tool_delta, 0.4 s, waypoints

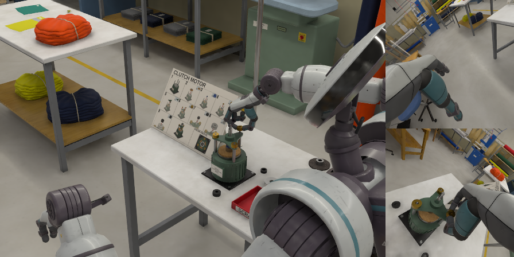R 186 975 1705, 1 100 -1, -91 1 42, 7, tips 25 38 133, 27 76 135, 9 55 79. L -349 923 982, 0 100 0, 69 0 -73, 119, tips 21 13 152, 30 -130 154, 6 -130 154. Base. Camera 1924, 0 49 87, 100 0 0

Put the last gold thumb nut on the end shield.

R501501511500500502493t501509497i501491496m500500500 L500500500 B500500500
